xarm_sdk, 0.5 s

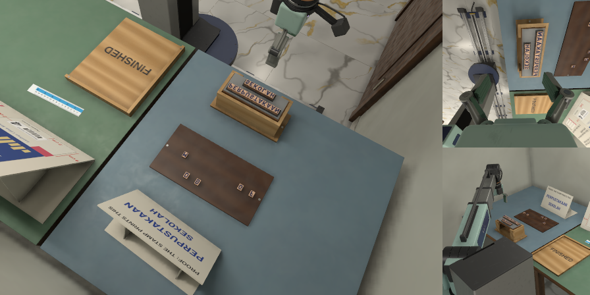R 525 -494 224, 0 -1 -100, -1 -100 1, 96. Camera 603 -978 743, -13 36 -92, 86 50 7
arm.set_servo_cartesian([525.1, -493.5, 224.1, 179.7, -0.3, -0.4])
arm.set_gripper_position(850)

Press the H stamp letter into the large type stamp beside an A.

arm.set_servo_cartesian([504.6, -471.7, 244.5, 179.9, -0.1, -0.4])
